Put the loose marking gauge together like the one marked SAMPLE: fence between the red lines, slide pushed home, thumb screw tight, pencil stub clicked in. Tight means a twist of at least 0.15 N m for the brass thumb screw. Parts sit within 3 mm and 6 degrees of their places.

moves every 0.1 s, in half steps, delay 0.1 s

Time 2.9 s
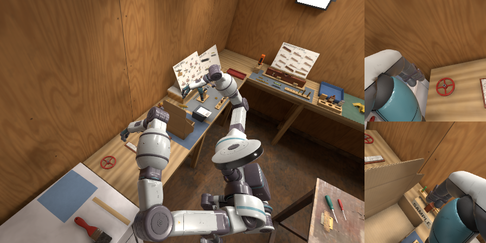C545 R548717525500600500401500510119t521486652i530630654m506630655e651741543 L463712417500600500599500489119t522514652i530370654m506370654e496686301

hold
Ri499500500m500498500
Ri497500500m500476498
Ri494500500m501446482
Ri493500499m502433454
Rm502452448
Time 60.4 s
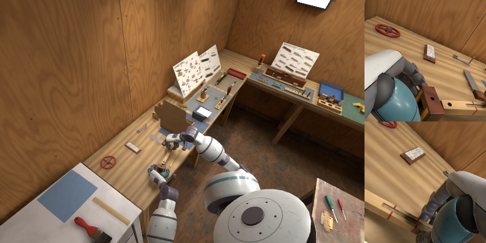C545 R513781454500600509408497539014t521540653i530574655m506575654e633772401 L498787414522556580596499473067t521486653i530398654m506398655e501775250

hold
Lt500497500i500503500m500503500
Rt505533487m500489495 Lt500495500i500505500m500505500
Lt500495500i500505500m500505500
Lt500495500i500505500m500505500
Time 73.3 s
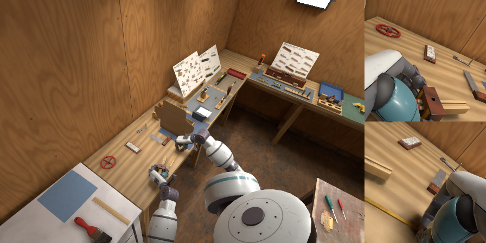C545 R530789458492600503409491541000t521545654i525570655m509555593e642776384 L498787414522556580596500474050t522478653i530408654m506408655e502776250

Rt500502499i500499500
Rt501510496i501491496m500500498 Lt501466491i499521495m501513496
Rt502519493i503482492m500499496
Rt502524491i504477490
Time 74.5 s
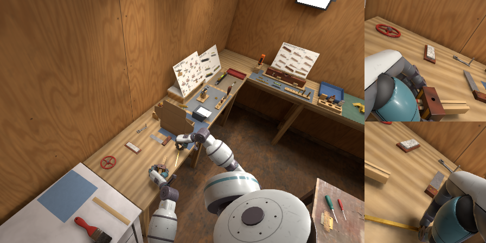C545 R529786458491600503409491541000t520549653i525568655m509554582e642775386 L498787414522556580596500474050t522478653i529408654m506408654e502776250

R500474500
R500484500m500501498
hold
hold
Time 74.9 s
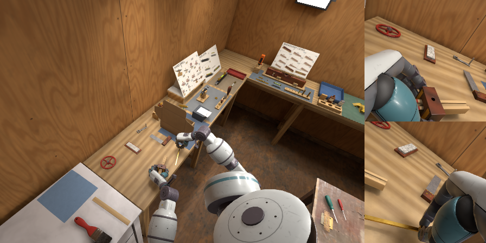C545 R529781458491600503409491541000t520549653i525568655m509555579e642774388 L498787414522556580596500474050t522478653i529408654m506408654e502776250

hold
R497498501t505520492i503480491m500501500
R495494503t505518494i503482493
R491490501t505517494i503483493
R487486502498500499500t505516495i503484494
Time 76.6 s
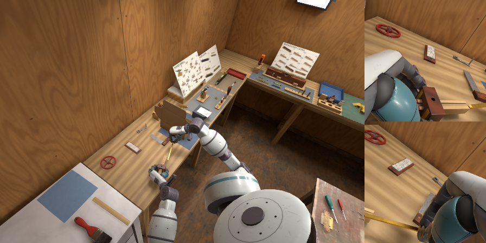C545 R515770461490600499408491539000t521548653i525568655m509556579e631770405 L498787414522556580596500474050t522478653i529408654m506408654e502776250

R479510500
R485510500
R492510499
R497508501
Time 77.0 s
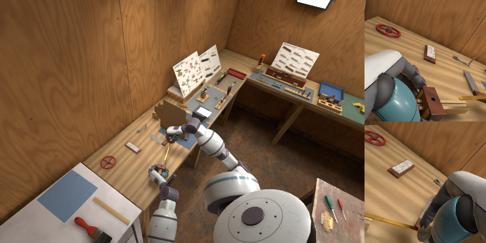C545 R511771461491600499408492539000t521548653i525568655m509556579e629771406 L498787414522556580596500474050t522478653i529408654m506408654e502776250

R500510500
R500510500
R500510500
R500508500
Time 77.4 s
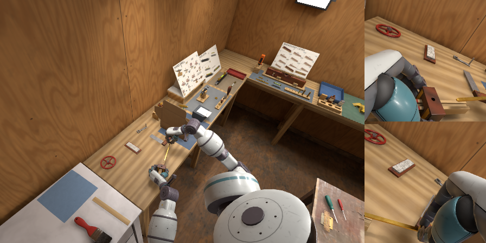C545 R510773461490600500408491539000t521548653i525568655m509556579e629771406 L498787414522556580596500474050t522478653i529408654m506408654e502776250

hold
R500502500
R500502500
hold
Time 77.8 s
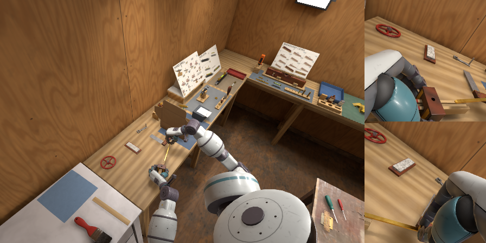C545 R511774461490600500408491539000t521548653i525568655m509556579e629771405 L498787414522556580596500474050t522478653i529408654m506408654e502776250

hold
hold
R493514496497502501500t505513496
R487528494497504503500e490522480
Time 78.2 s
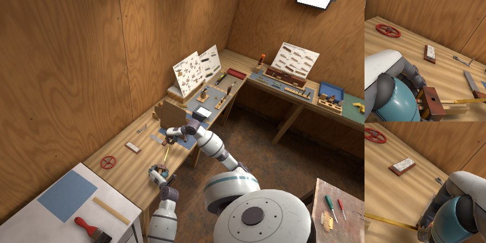C545 R510774461490600500408491539000t521548653i525568655m509556579e629772405 L498787414522556580596500474050t522478653i529408654m506408654e502776250

R490530493
R494520492499502502500
R501510492
R503506490
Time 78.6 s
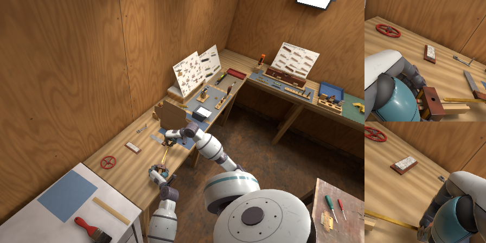C545 R509779459489599498409490541000t522548653i525568655m509556579e628775402 L498787414522556580596500474050t522478653i529408654m506408654e502776250

R506502489
R504500489
R499500489
R495500490
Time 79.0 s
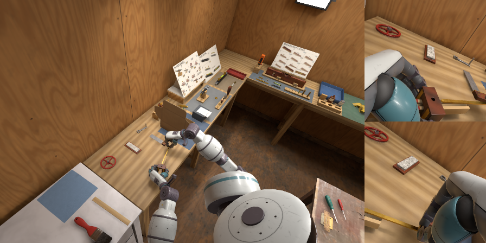C545 R509779457488599498409490541000t522548653i525568655m509556579e629776400 L498787414522556580596500474050t522478653i529408654m506408654e502776250

R494502494
hold
hold
hold
R501494509503498499500
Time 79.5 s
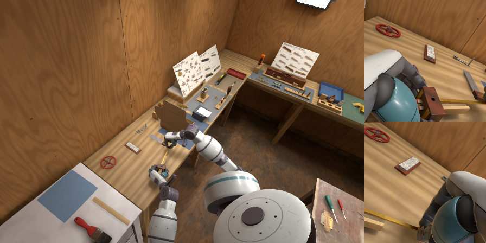C545 R509780456489599498409490541000t522548653i525568655m509556579e629776400 L498787414522556580596500474050t522478653i529408654m506408654e502776250

R501490515504494499500
R500488519507494498500
R501492517505494497500
R501498511
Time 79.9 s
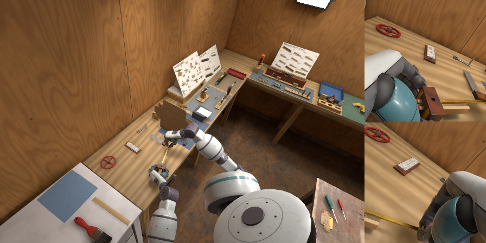C545 R509778458489599501408490538000t522548653i525568655m509556579e629774402 L498787414522556580596500474050t522478653i529408654m506408654e502776250

R500508500
R501510492
R503506490
R506502489
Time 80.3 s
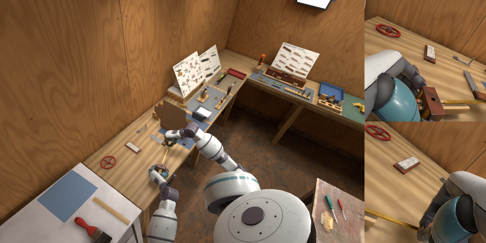C545 R509779459490599502408490537000t522548653i525568655m509556579e629774402 L498787414522556580596500474050t522478653i529408654m506408654e502776249

R504502489
R499500489
R492500491
R494500494
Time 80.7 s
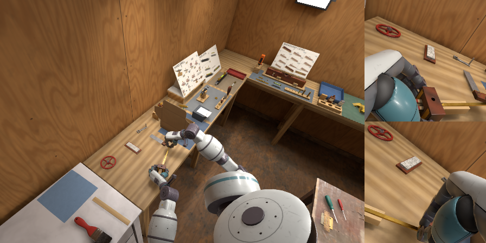C545 R510779457490599502408490537000t522548653i525568655m509556579e630774401 L498787414522556580596500474050t522478653i529408654m506408654e502776249

hold
hold
hold
R498500499
R497502497
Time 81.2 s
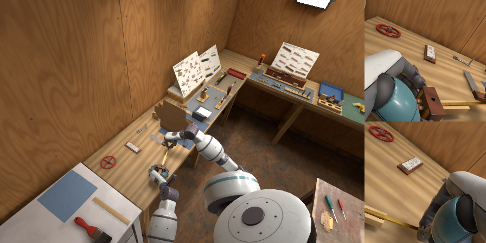C545 R509779456490599502408490537000t522548653i525568655m509556579e630774401 L498787414522556580596500474050t522478653i529408654m506408654e502776250

R498502493497500501500
R499504489
R498504487497500501500
R495504484497500501500
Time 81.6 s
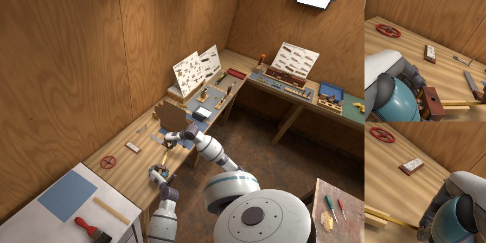C545 R509780454489599501408490537000t522548653i525568655m509556579e630775400 L498787414522556580596500474050t522478653i529408654m506408654e502776250

R495504482
R495504477497500501500
R494502473
R493502470
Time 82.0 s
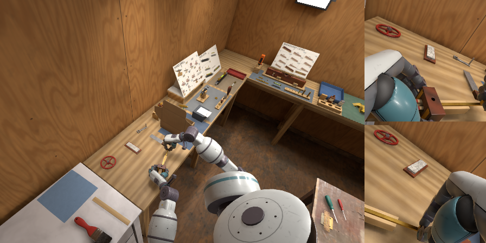C545 R507780450489599499408490537000t522548653i525568655m509556579e630776398 L498787414522556580596500474050t522478653i529408654m506408654e502776250

R493502468
R493502468497500501500
R493500470
R493500475
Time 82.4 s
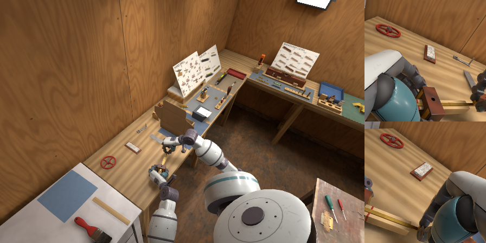C545 R506781444488599498408489537000t522548653i525568655m509556579e630777396 L498787414522556580596500474050t522478653i529408654m506408654e502776250

R496500480
R497500484
R497500491
R497500495
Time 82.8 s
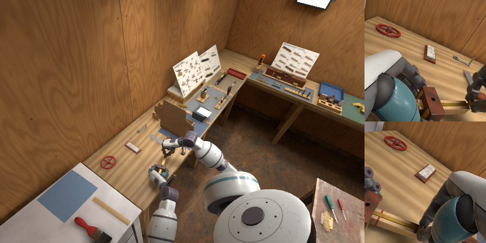C545 R505781440488599498408489537000t522548653i525568655m509556579e630778394 L498787414522556580596500474050t522478653i529408654m506408654e502776250

hold
hold
R500500500
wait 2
Rt502507498i501493497
Rt501500500i500499500
Rt500499500i500501500
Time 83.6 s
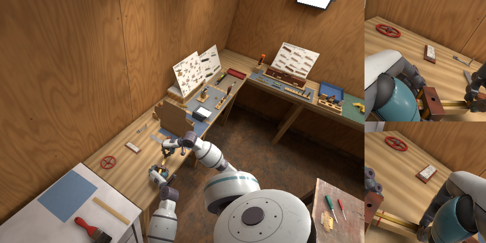C545 R505781439488599498408489537000t522547653i525568655m509556579e630778394 L498787414522556580596500474050t522478653i529408654m506408654e502776249

hold
Rt500499500i500501500
hold
Rt500495500i499505500m500500501
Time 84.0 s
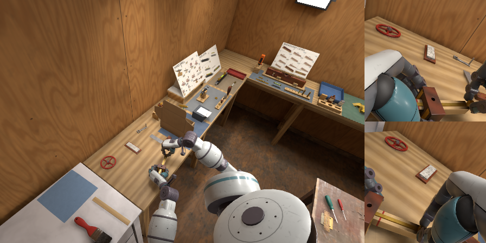C545 R505781439488599498408489537000t521545653i525570655m509556579e630778394 L498787414522556580596500474050t522478653i529408654m506408654e502776249

Rt500494500i499507500m500501504
Ri499506500m500498508
Rm500498510
hold
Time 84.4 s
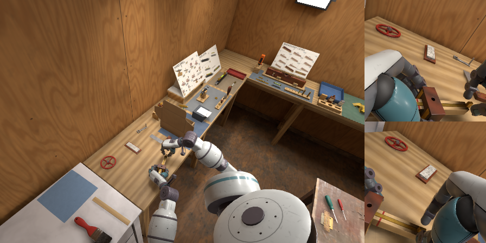C545 R505780439488599498408489537006t521540653i524576655m509556583e630778394 L498787414522556580596500474050t522478653i529408654m506408654e502776249

Rm500501504
Rm500500503
hold
R500498500m500500502
R500494500
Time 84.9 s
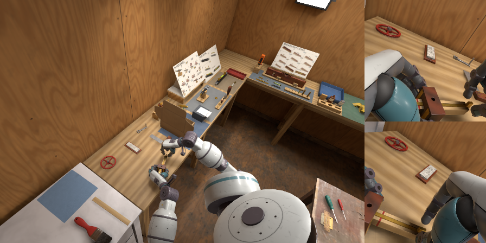C545 R505780439488599498408489537006t521539653i524577655m509554592e630778394 L498787414522556580596500474050t522478653i529408654m506408654e502776249

R500488500
R502478501e494500506
R511470504
R527464509500502500500
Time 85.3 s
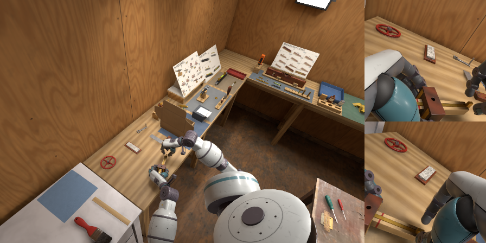C545 R505778439488599498408489537007t521539653i524577655m509555593e630778395 L498787414522556580596500474050t521478653i529408654m506408654e502776249

R551466517
R576470525
R599476532500502500500
R614480537
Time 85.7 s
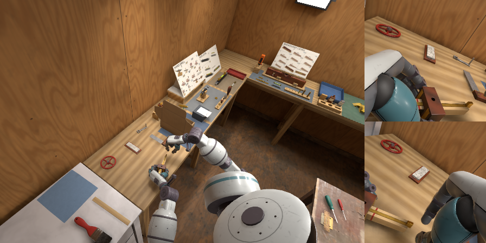C545 R514771442488599498408489538007t521539653i524577655m509555593e635775394 L498787414522556580596500474050t522478653i529408654m506408654e502776249

R622484537501502498500e566478452
R624486540501502498500e560478452
R624486540e557476453
R624486540499504497500e554472456
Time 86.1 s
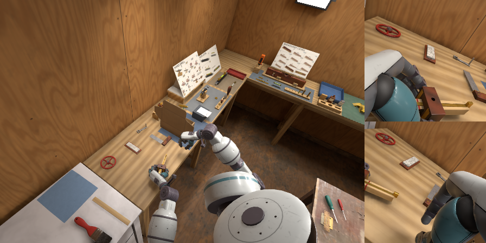C545 R538768450488599500409489539007t521539653i524577655m509555593e648771385 L498787414522556580596500474050t522478653i529408654m506408654e502776249

R619486543e547472465
R609486548501504498500e538470479
R587486562501504498500e527472502
R560486576501506498500e509474530
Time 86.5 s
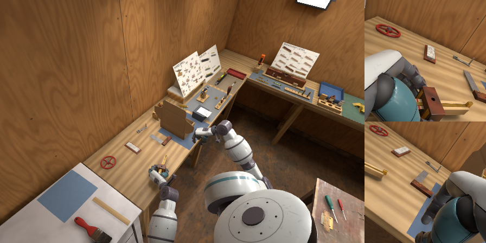C545 R562764459488599500410489541007t521539653i524577655m509555593e658766377 L498787414522556580596500474050t521478653i529408654m506408654e502776249

R526484595501506498500e493474561
R496484610501508498500e479470584
R476484620501508496500e466468598
R468482626503508497500
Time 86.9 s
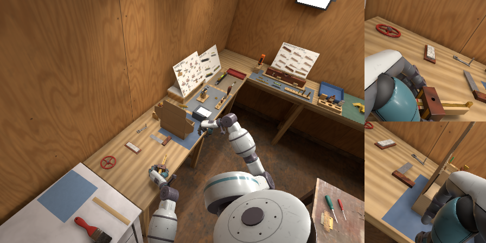C545 R569761476488599500411490545007t521539653i524577655m509555593e657761387 L498787414522556580596500474050t521478653i529408654m506408654e502776250

R463482627503510497500
R461484626505510497500
R458490623505508497500 Lt503466492m500514496
R452498621504508499500
